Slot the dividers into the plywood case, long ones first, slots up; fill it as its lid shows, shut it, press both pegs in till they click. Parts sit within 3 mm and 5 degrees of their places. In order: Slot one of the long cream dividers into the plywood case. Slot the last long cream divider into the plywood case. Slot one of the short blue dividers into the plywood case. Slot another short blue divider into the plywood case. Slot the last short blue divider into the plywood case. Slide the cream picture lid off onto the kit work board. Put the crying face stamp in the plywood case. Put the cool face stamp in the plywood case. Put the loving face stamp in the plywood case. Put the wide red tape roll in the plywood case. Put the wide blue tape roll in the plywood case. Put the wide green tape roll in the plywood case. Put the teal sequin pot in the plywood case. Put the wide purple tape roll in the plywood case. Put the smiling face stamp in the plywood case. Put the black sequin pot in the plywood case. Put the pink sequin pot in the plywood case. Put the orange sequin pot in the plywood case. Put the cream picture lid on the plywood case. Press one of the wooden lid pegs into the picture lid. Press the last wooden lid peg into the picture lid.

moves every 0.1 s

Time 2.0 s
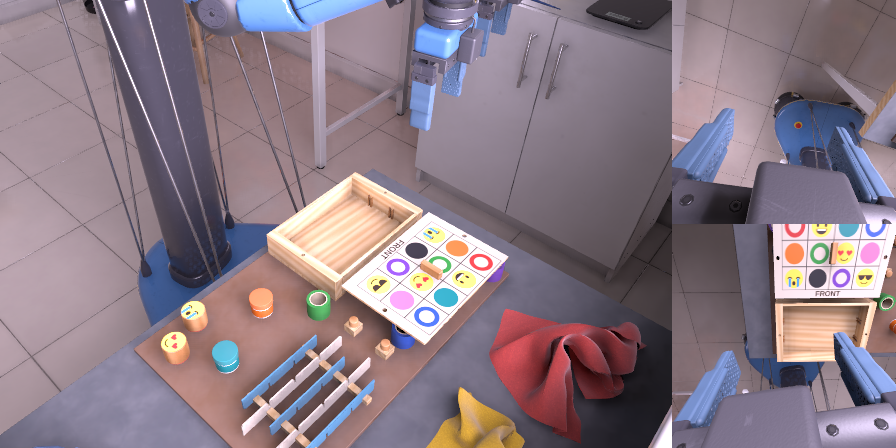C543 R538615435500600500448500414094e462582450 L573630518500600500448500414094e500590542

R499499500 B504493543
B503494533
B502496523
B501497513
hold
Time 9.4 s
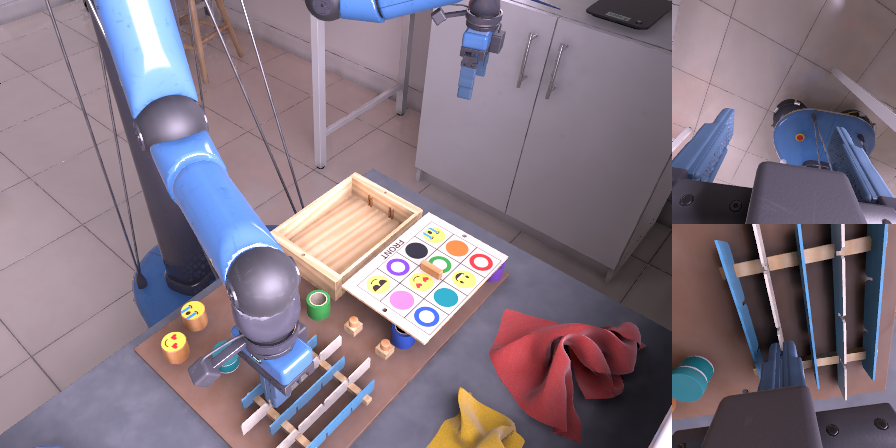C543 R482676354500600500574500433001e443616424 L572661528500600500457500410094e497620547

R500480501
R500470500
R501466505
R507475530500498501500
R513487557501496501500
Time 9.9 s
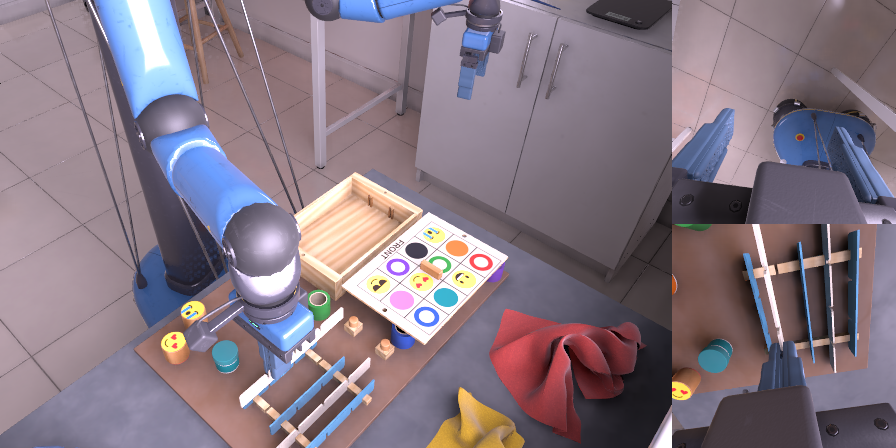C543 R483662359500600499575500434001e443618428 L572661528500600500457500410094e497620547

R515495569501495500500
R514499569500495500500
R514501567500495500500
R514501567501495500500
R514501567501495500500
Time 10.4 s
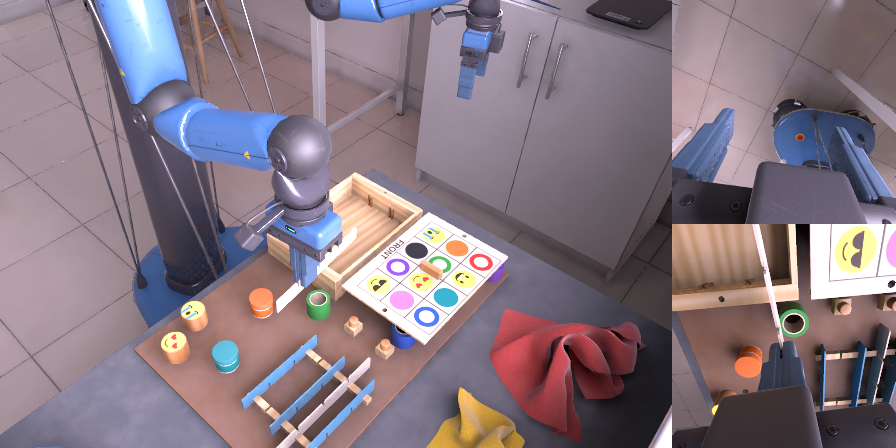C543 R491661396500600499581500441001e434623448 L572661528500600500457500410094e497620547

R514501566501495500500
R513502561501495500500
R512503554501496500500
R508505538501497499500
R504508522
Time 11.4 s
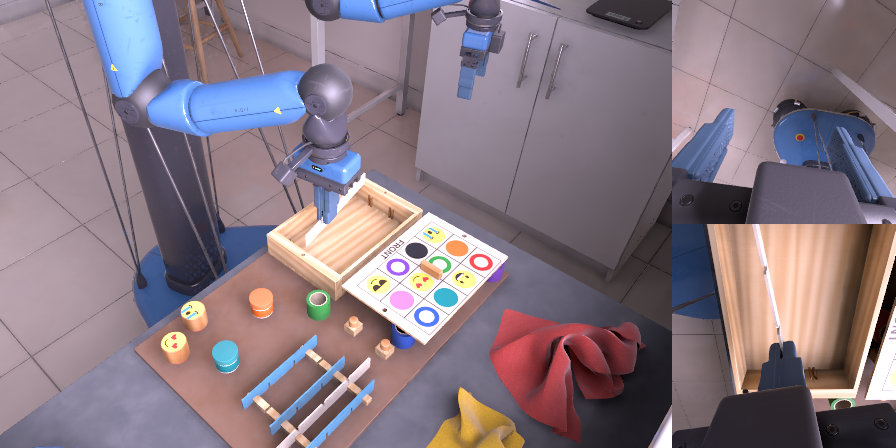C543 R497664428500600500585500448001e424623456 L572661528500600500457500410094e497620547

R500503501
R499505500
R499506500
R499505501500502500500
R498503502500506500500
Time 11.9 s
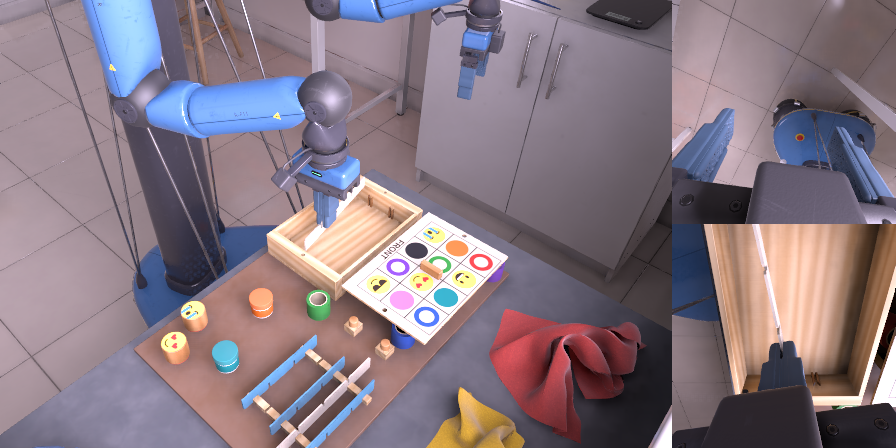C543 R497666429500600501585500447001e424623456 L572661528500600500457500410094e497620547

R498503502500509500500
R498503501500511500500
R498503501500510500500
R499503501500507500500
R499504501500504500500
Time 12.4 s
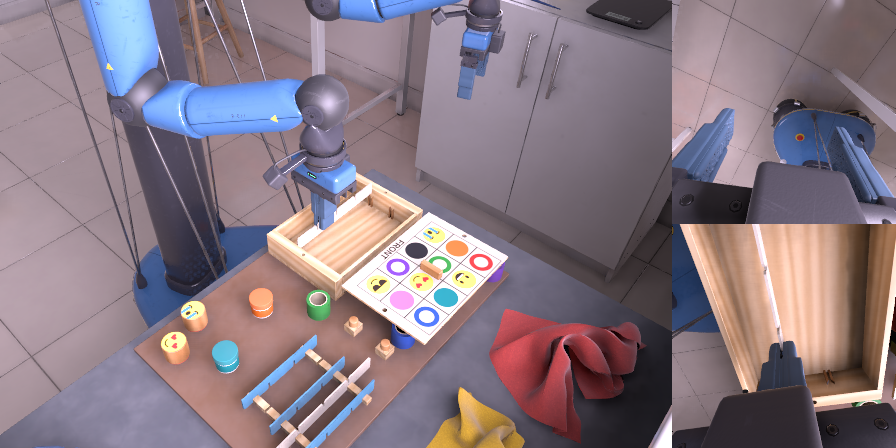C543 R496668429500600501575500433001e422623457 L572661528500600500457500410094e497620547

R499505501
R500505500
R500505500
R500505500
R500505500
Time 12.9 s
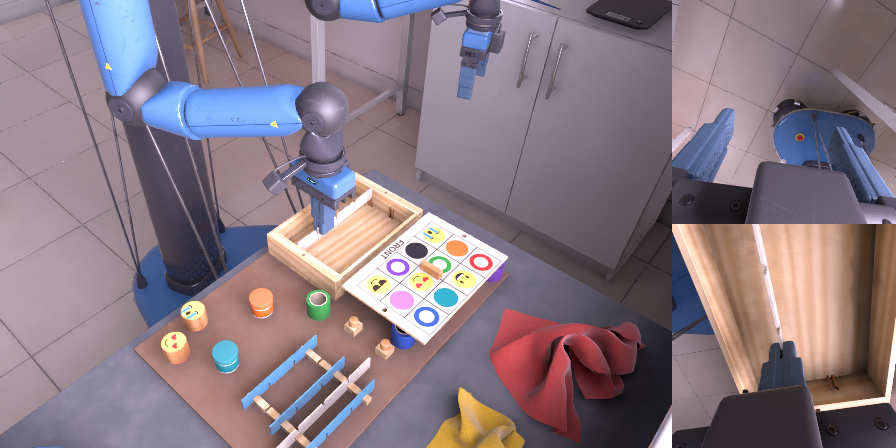C543 R496671429500600501574500433001e422623457 L572661528500600500457500410094e497620547

R500505500
R500506500
R500506500
R500506500
R500505500
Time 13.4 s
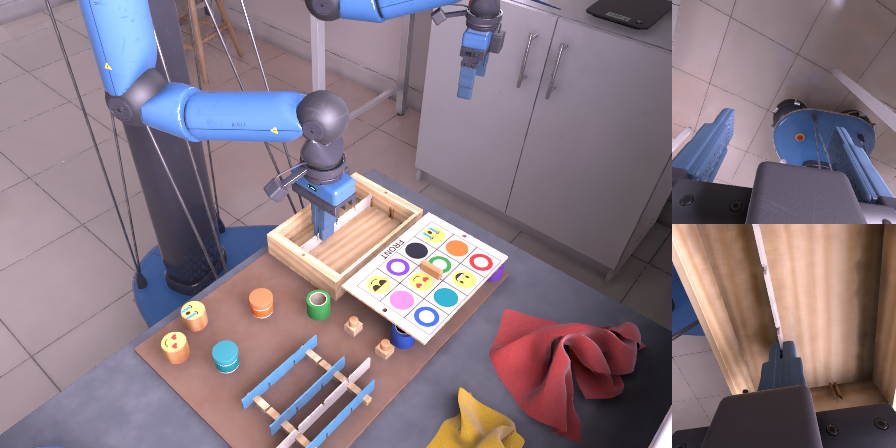C543 R496674429500600501574500433001e421623457 L572661528500600500457500410094e497620547

R500504500
R500503501
hold
R500501500500500500500
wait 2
R500501500500500500515
hold
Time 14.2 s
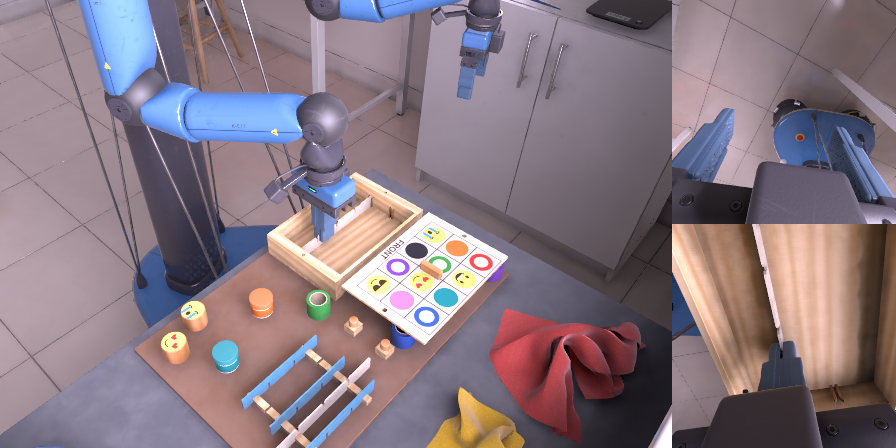C543 R496675429500600500574500433001e421623457 L572661528500600500457500410094e497620547

hold
hold
hold
hold
R499495501
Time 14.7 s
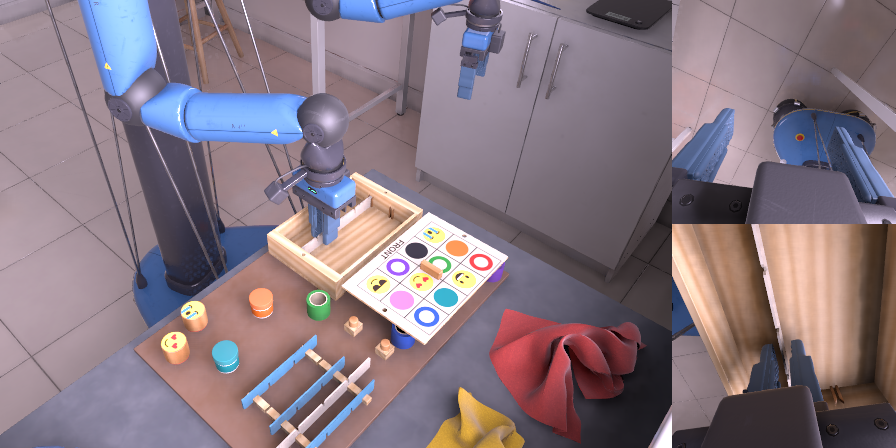C543 R496675429500600500574500433016e421623457 L572661528500600500457500410094e497620547

R499487500
R500480500
R501477500
R500481486
R498488462
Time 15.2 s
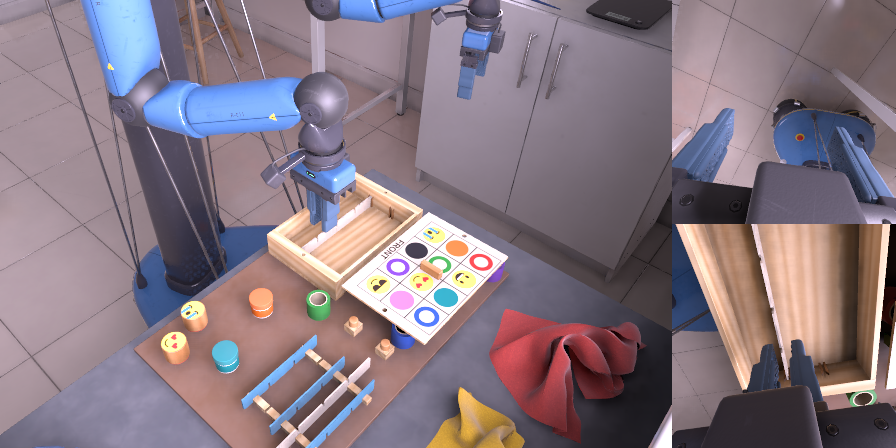C543 R496665425500600500574500433016e423623456 L572661528500600500457500410094e497620547

R497494444
R496498437
R496500434
R496500434
R496500434
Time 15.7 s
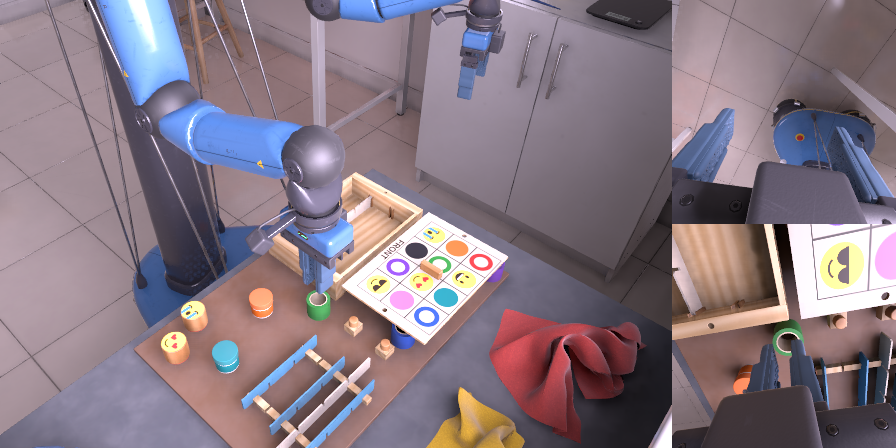C543 R494665390500600501574501433016e436622446 L572661528500600500457500410094e497620547

R496500434
R496500433
R496500434
R496501437
R496504443
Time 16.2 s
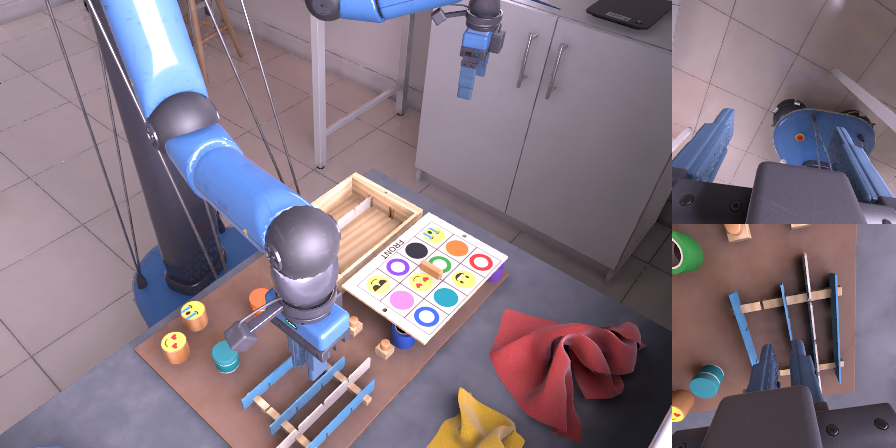C543 R492665355500600501574501433016e448615424 L572661528500600500457500410094e497620547

R497508456
R499512474499501500500
R500511488
hold
hold
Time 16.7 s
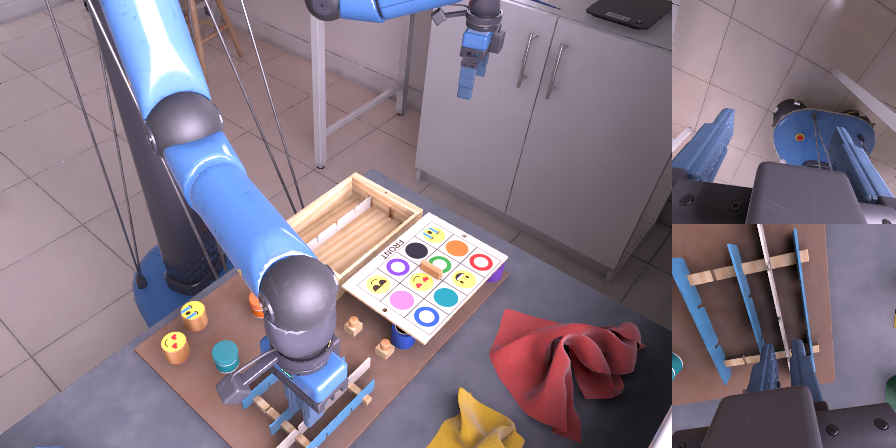C543 R492670345500600500574500432016e451610413 L572661528500600500457500410094e497620547

hold
hold
R500506500
R501511500500499500500
R501513500
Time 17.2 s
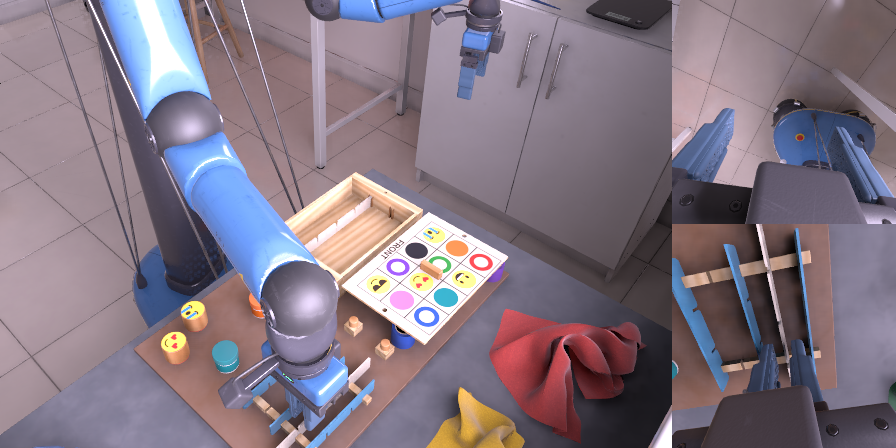C543 R492673345500600500574500433016e451610414 L572661528500600500457500410094e497620547

R500512500
R500509500
R500505500
hold
hold
R500500500500500500484
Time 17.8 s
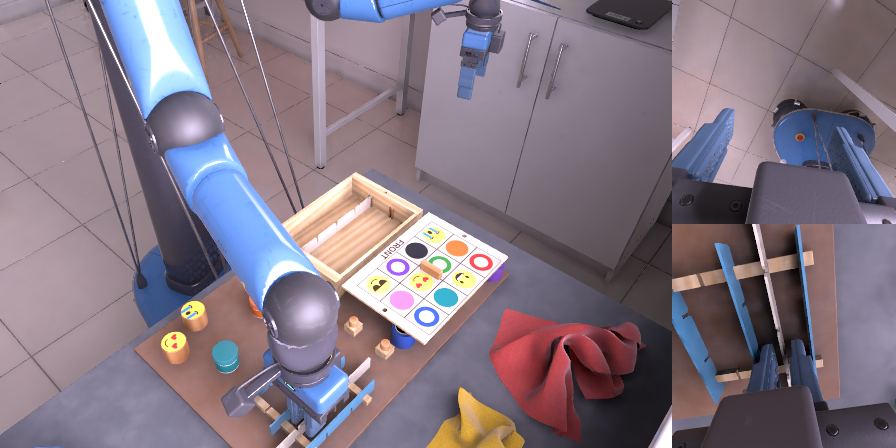C543 R492676345500600500574500433016e451609413 L572661528500600500457500410094e497620547

hold
hold
hold
hold
hold
R500491501
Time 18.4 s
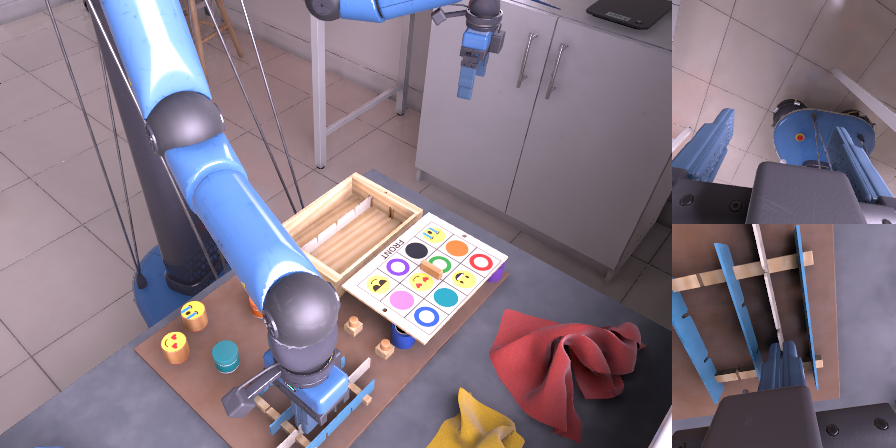C543 R492676345500600500574500433001e451609413 L572661528500600500457500410094e497620547

R500480501
R500470500
R501466505
R506475531500498500500
R511487558500495500500
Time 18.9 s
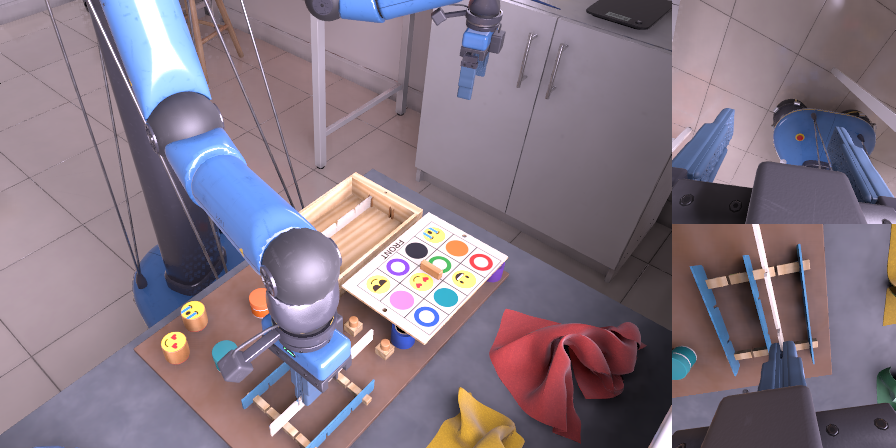C543 R493662351500600500575500434001e450612418 L572661528500600500457500410094e497620547

R513495570500494501500
R514499570501495501500
R513501568501495500500
R513501567501495500500
R513501567501495500500
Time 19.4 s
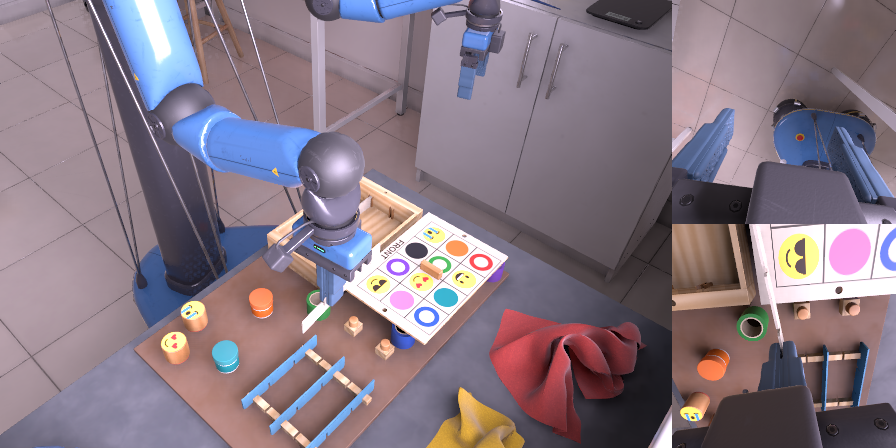C543 R500661388500600499581500441001e443621440 L572661528500600500457500410094e497620547

R513501567501495500500
R512502563501495500500
R510503555501495500500
R507506539
R504508523501498500500
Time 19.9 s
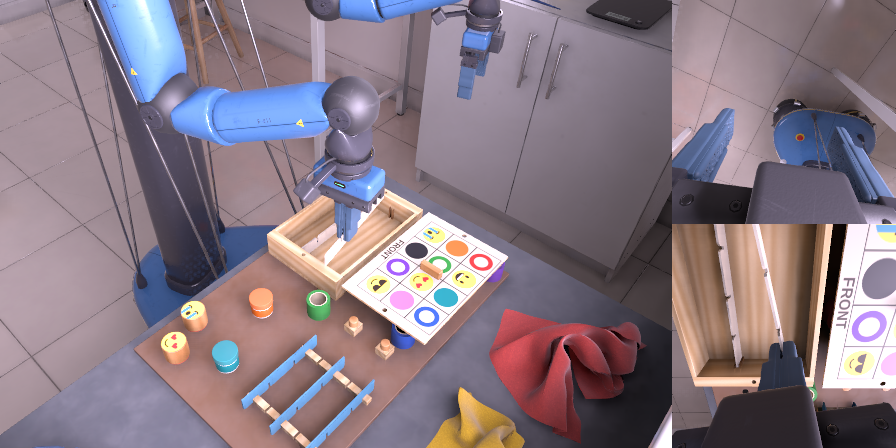C543 R505662418499600499585500448001e435623451 L572661528500600500457500410094e497620547

R502506510
hold
hold
hold
R500501501
R500503501
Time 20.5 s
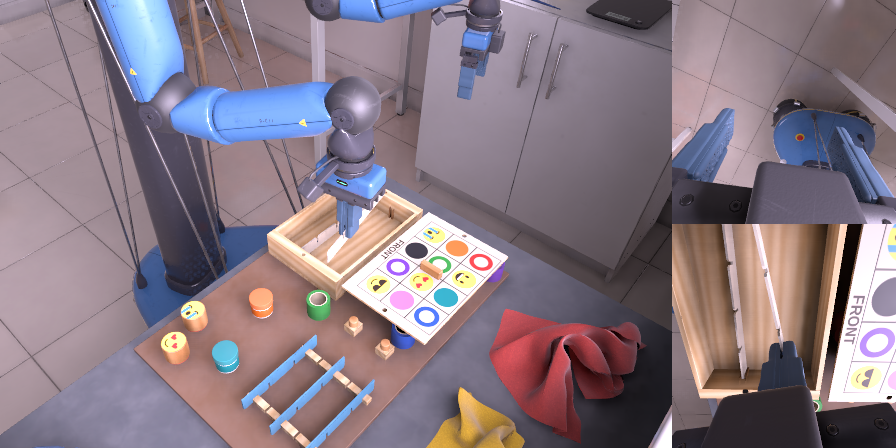C543 R506664421499600500586500449001e435623451 L572661528500600500457500410094e497620547

R500505501
R500505501
R499505501500503499500
R498504501500507499500
R498503501500509500500
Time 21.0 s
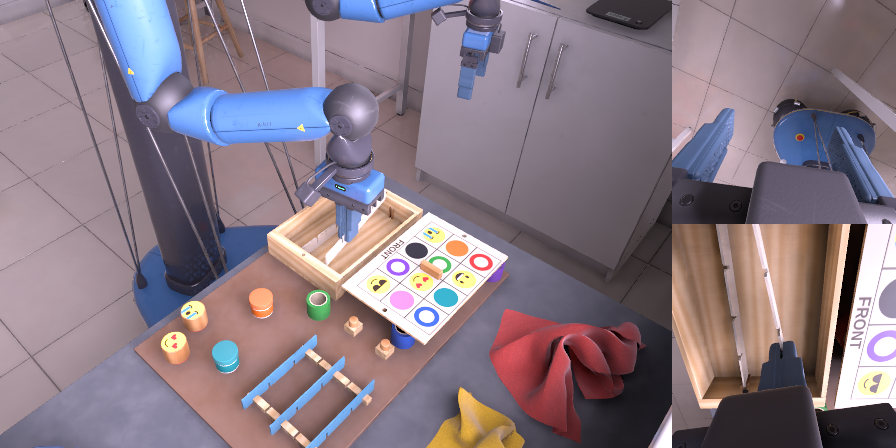C543 R506667421500600500583500445001e433623452 L572661528500600500457500410094e497620547

R498502501500510500500
R498503502500510500500
R499503501500507500500
R499504501500504500500
R500504500
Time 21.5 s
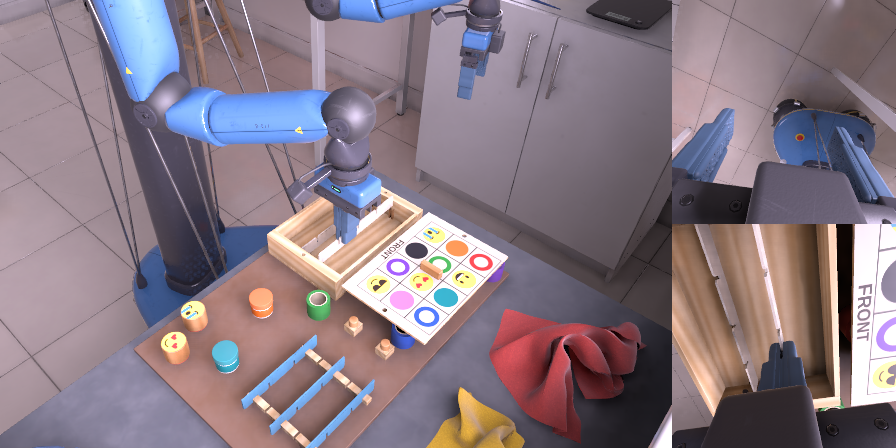C543 R505668422500600500575500434001e432623453 L572661528500600500457500410094e497620547

R500505500
R500505500
R499506501
R500506500
R500505500
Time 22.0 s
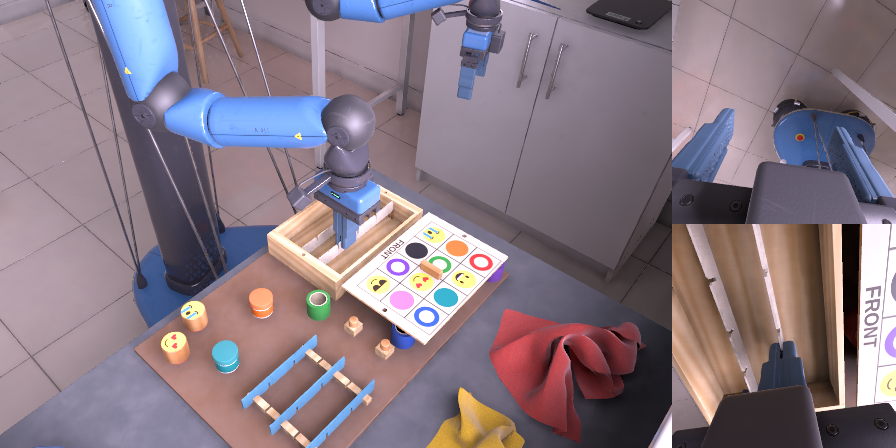C543 R505672422500600500574500433001e432623453 L572661528500600500457500410094e497620547

R500505500
R499506500
R500506500
R500505500
R500504500
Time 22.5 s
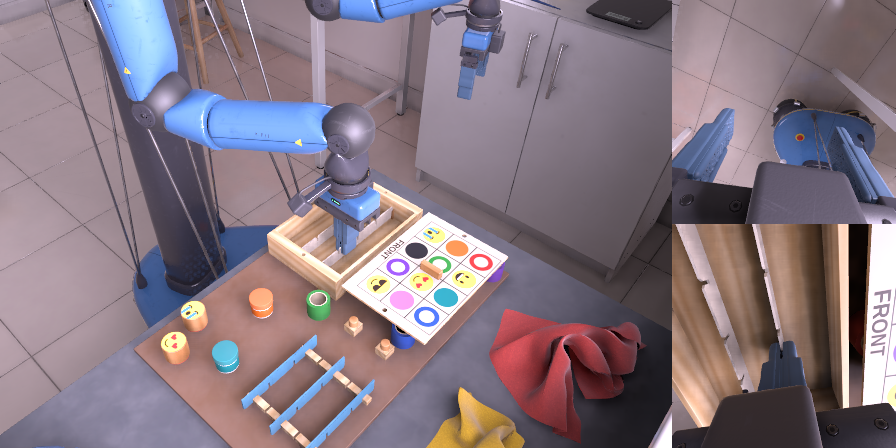C543 R505675422500600500574500433001e432623453 L572661528500600500457500410094e497620547

hold
hold
R500501500500500500515
hold
hold
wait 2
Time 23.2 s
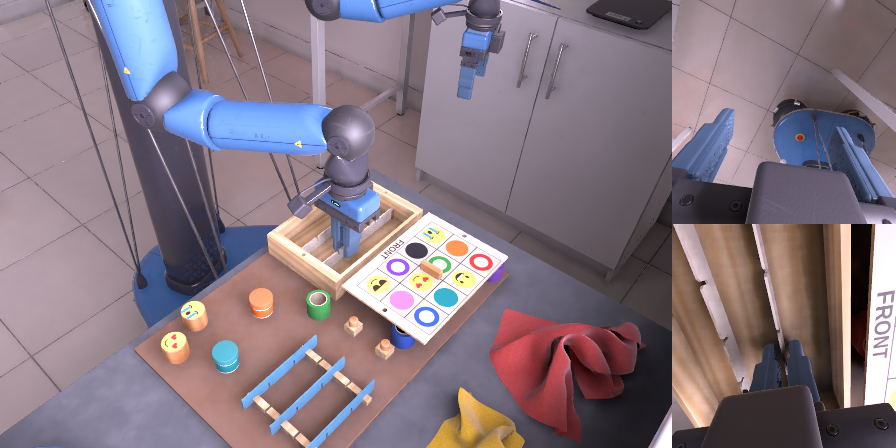C543 R505675422500600500574500433016e432623453 L572661528500600500457500410094e497620547

hold
R500498500
R500490500
R500481500
R500477500
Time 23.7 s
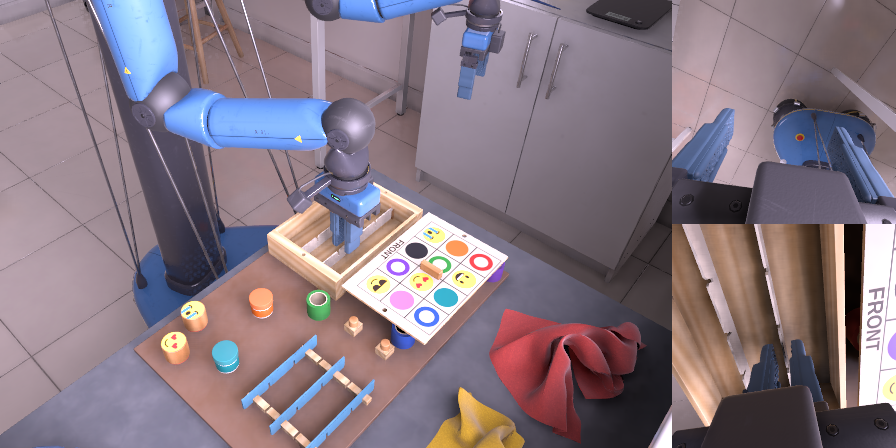C543 R505673422500600500574500433016e432623453 L572661528500600500457500410094e497620547

R498478496
R488486471
R477493445
R472498435
R471500434
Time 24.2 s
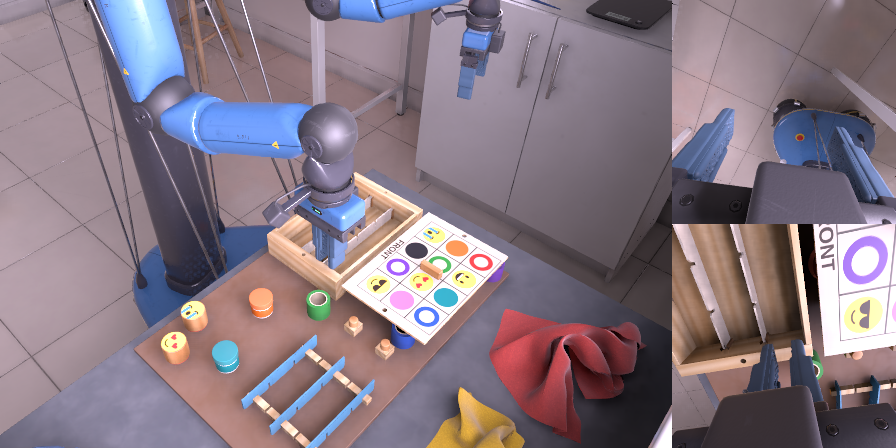C543 R497665402501600501574500433016e434623449 L572661528500600500457500410094e497620547

R472500434
R473500435
R474502439
R477505446
R484510463499501501500
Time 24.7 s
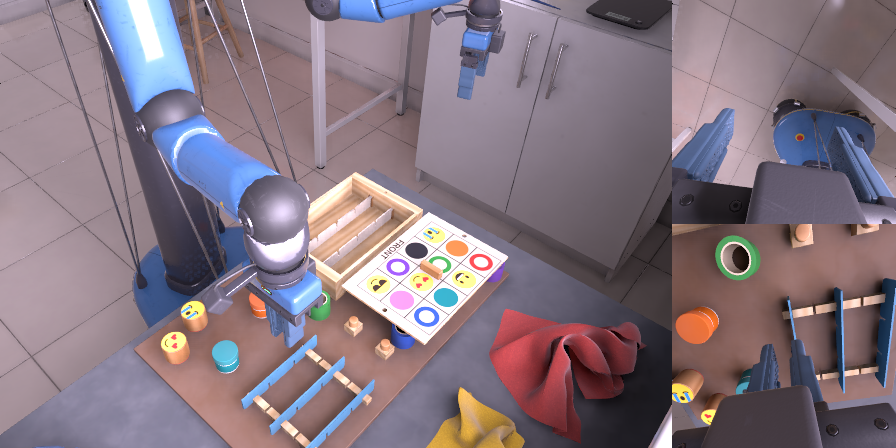C543 R484665371500600501574500433016e440620434 L572661528500600500457500410094e497620547

R491514480
R496510492
hold
hold
hold
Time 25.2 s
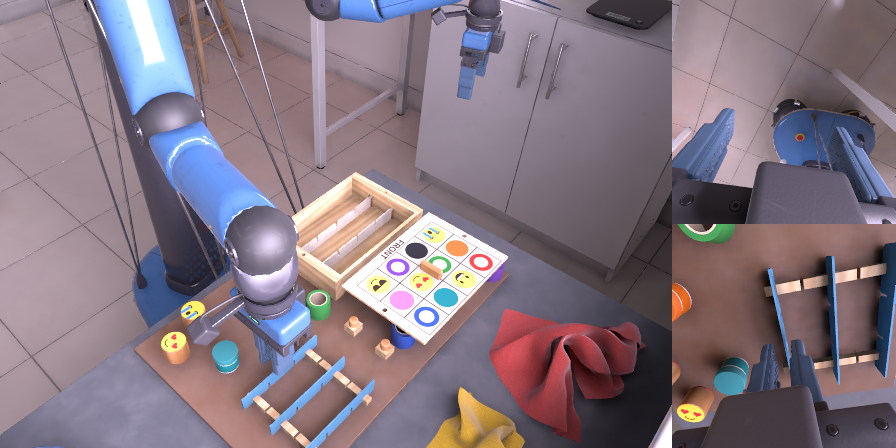C543 R481670363500600500574500432016e440619431 L572661528500600500457500410094e497620547

R500505500
R501511500
R500513500
R500512500
R500509500
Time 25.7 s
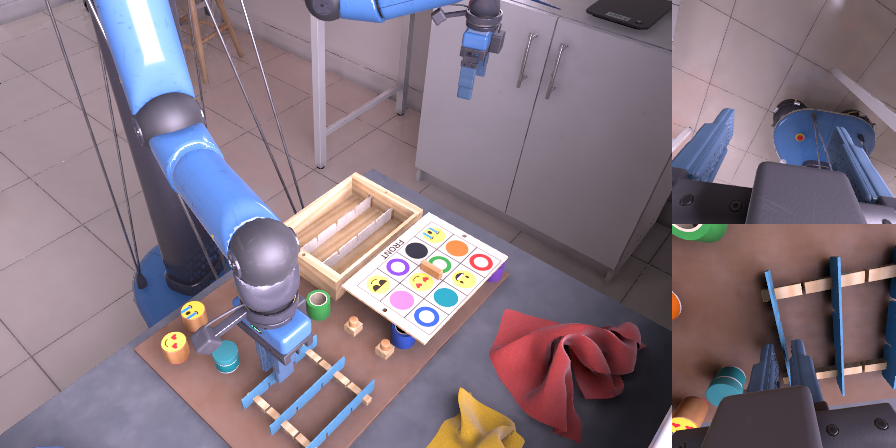C543 R481675363500600500574500432016e440619432 L572661528500600500457500410094e497620547

R500505500
hold
hold
R500500500500499500484
hold
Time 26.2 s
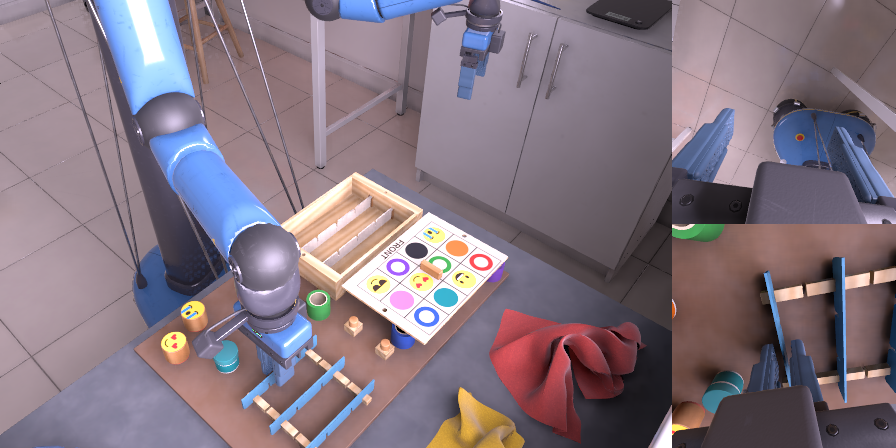C543 R481676363500600500574500433016e440619432 L572661528500600500457500410094e497620547

hold
hold
hold
hold
R500491500
R500481500
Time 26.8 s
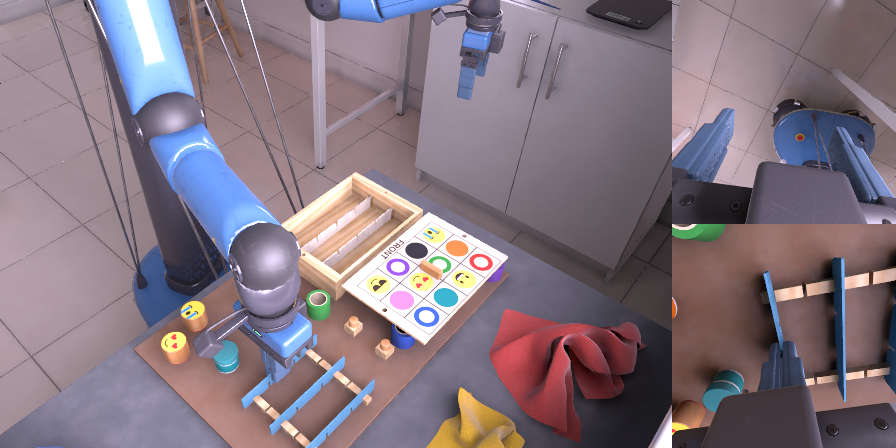C543 R481675363500600500574501433001e440619432 L572661528500600500457500410094e497620547

R500471500
R501466504500503500500
R509474522500513500500
R518487543500524500500
R521495552500529500500
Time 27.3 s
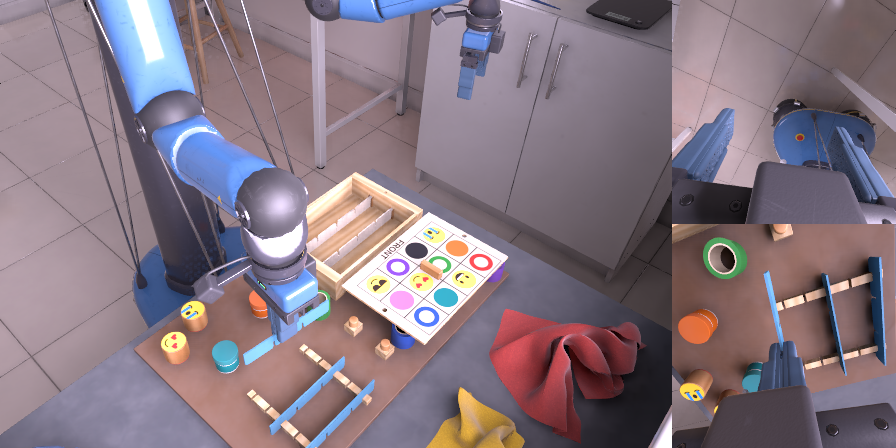C543 R485662372500600499560500420001e440621436 L572661528500600500457500410094e497620547

R521498552501530500500
R521500551501530500500
R521501550501529500500
R520501550501529500500
R520501550501529500500
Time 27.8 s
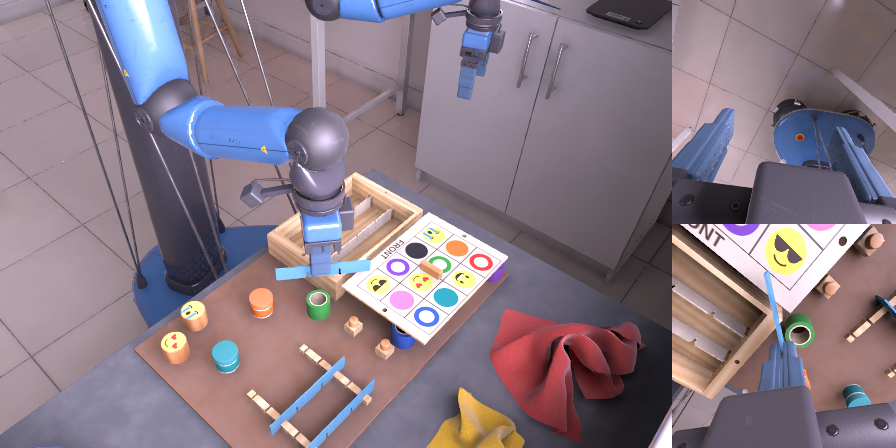C543 R496661400500600500509500400001e435623448 L572661528500600500457500410094e497620547

R521501551500530500500
R521500551500529500500
R521501550501529499500
R520501549501529499500
R519501546501527500500
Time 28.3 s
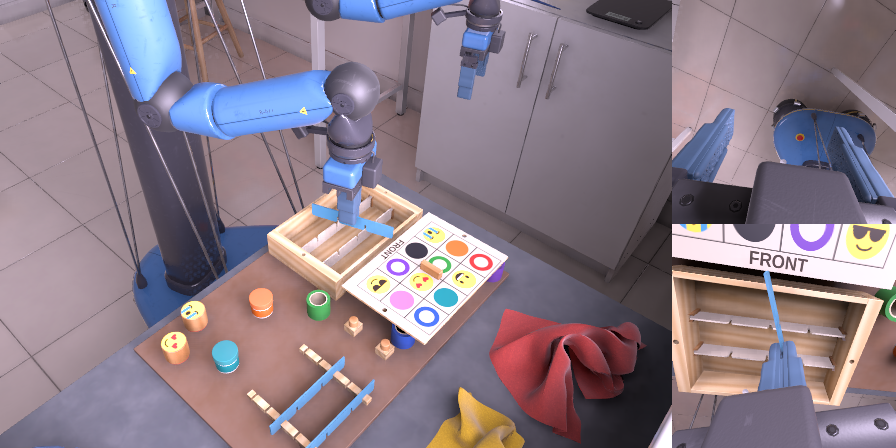C543 R507661427500600499455499411001e434623453 L572661528500600500457500410094e497620547

R517502540501523500500
R512506528501516499500
R507508517501510499500
R502505508
hold
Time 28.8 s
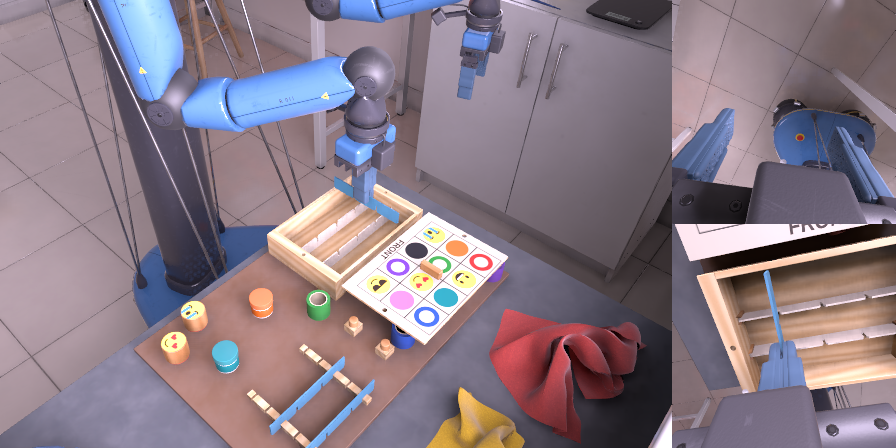C543 R512663441500600500433500426001e435623454 L572661528500600500457500410094e497620547

hold
hold
R501502500
R501503500
R500504500
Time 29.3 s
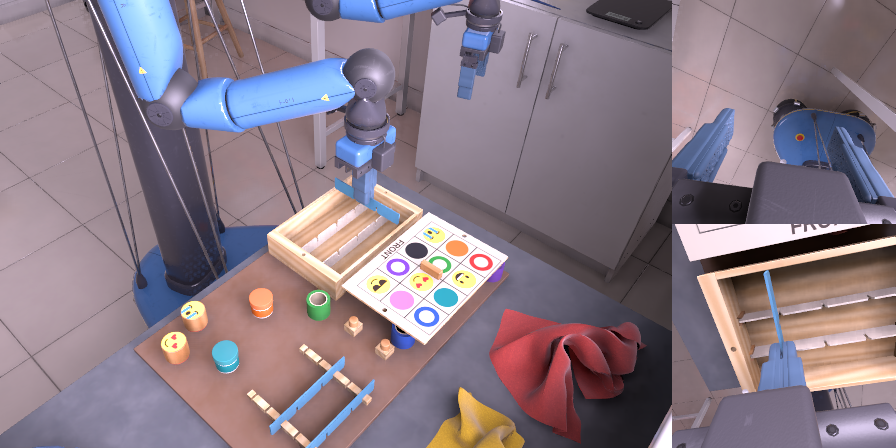C543 R513664441500600501433501426001e435623454 L572661528500600500457500410094e497620547

R500505500
R500506500499501500500
R500506500
R499506500500500500500
R500506500 L500500500
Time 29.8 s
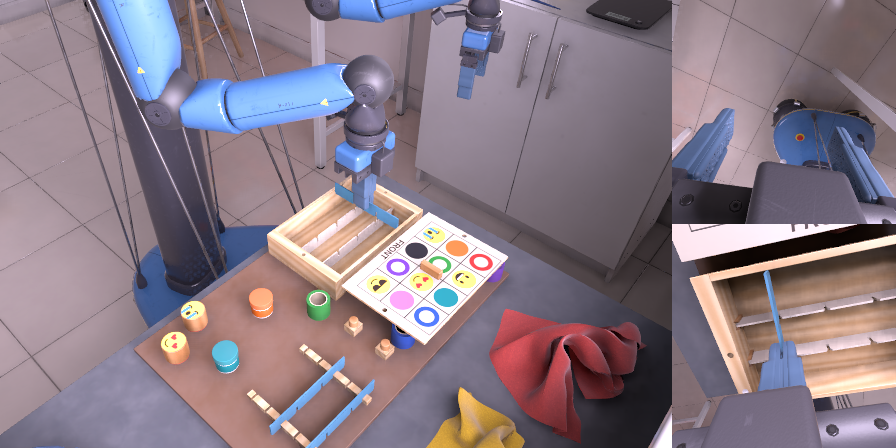C543 R512667441500600500433500426001e435623454 L572661528500600500457500410094e497620547

R500505500
R500505500
R500504500
R500504500
R500505500
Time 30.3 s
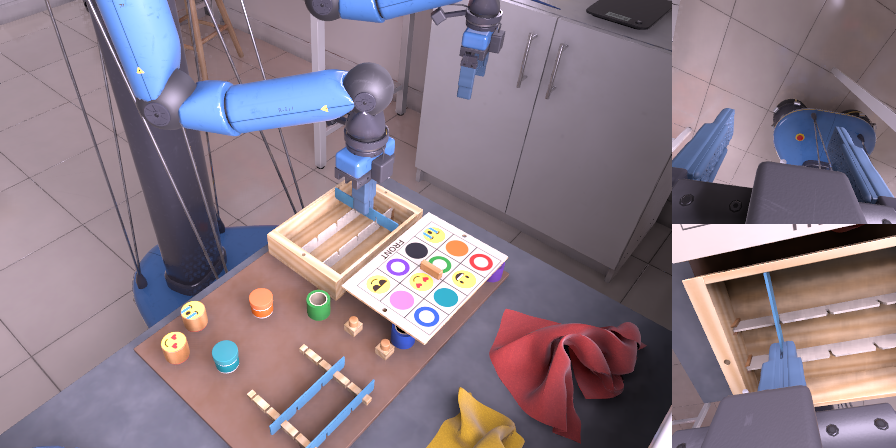C543 R513670441500600500433500426001e434623454 L572661528500600500457500410094e496620547

R500506500
R500506500
R500505500
R500505500
R500505500
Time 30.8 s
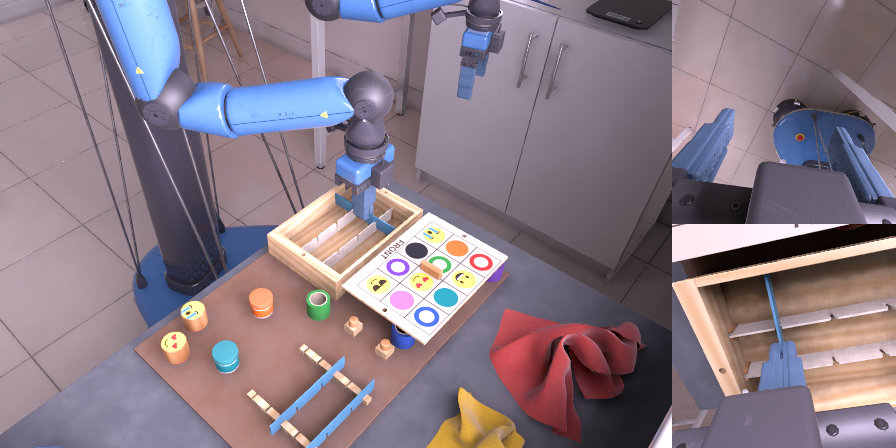C543 R513673441500600500433500426001e434623454 L572661528500600500457500410094e496620547

R500505500
R500504500
R500503500
hold
hold
R500500500
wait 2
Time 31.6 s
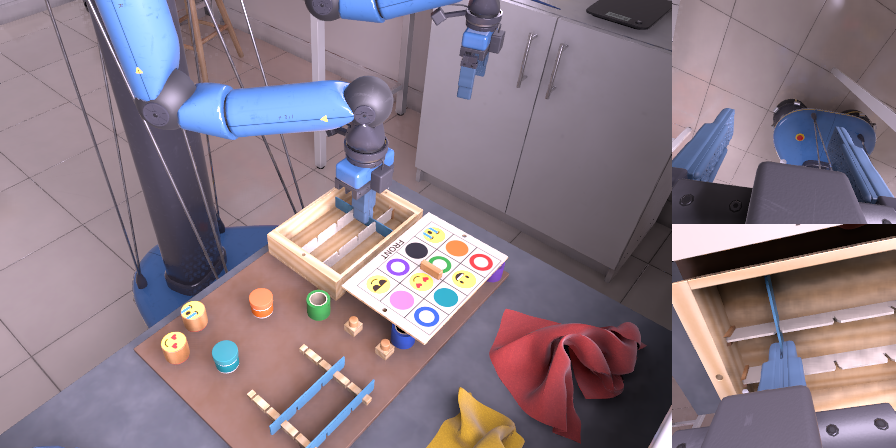C543 R513675441500600500433500426001e434623454 L572661528500600500457500410094e496620547

hold
R500500500500500500515
hold
hold
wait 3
R500497500
